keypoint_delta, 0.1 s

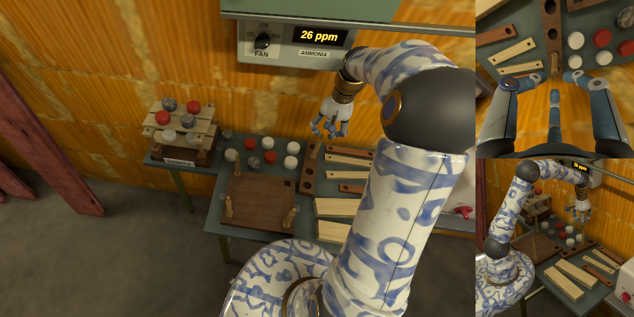R 288 545 493, 3 100 7, -60 -4 80, 30, tips 0 -23 146, 20 12 147, -20 11 147. Base. Head 18 55. Camera 1556, 0 82 57, 100 0 0

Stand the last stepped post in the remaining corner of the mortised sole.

R504509512500500506506500500t500500500i500500500m501500500 B500500500
